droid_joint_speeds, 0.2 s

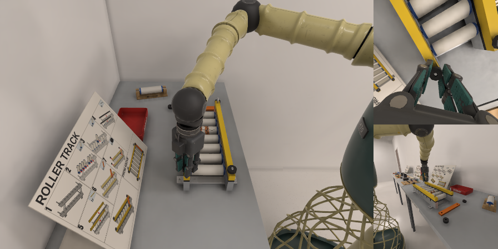R joints 95 17 76 106 -89 -76 -159, 625 131 110, 0 1 -100, -92 39 0, 24. Torso joints 687. Base. Camera 466 578 665, 26 -73 -63, -93 -36 2

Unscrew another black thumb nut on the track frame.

[0.01, -0.01, -0.01, 0.00, 0.02, 0.01, -0.21, 1.00, 0.000, 0.000, 0.000, 0.00]
